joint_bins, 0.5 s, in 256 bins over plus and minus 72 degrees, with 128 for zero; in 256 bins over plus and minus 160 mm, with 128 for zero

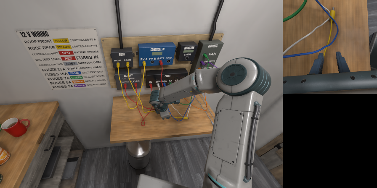R joints 10 43 48 117 101 -56 -22, 532 142 929, 34 -30 -89, -89 -40 -20, 30. Torso joints 560. Base. Head 15 43. Camera 4 171 1577, 71 18 -68, 25 -97 0

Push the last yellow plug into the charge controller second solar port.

127 136 123 124 118 130 134 71 128 128 128 128 128 128
